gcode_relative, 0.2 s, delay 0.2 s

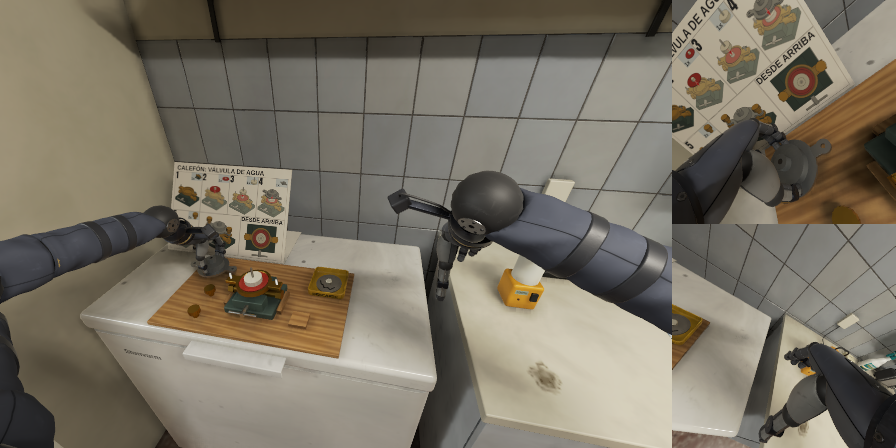R 561 5 222, 0 0 -100, 100 0 0, 96, tips 15 -12 123, 21 106 124, 4 106 125, -13 107 122, -28 104 102. L 549 616 55, 0 0 -100, -97 -24 0, 55, tips 15 -9 124, 24 -79 125, 7 -80 125, -10 -41 57, -21 -40 52. Base. Camera 133 37 555, 78 34 -52, 40 -92 0

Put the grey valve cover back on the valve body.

T2 G91 G1 X-0.6 Y-2.2 Z11.0 A0.0 B0.0 C0.0 S40.3
T2 M100 (ring) -0.4 -1.2 -0.5
